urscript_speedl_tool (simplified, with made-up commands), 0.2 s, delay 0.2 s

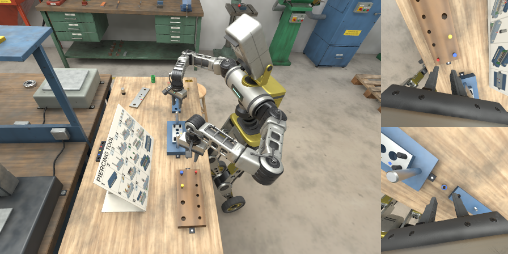R -39 816 953, 0 100 0, -80 0 60, 37. L 47 745 518, 0 100 -1, -90 0 44, 29. Base. Camera 921, 4 73 69, 100 -5 0

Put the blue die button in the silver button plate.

right: speedl(in_tool([-0.002, 0.000, 0.067, 0.00, 0.00, 0.00]), a=5)
right: rq_move(169)
left: speedl(in_tool([0.000, 0.000, 0.000, 0.00, 0.00, 0.00]), a=5)
left: rq_move(189)
set_base([0.000, 0.000, 0.00])
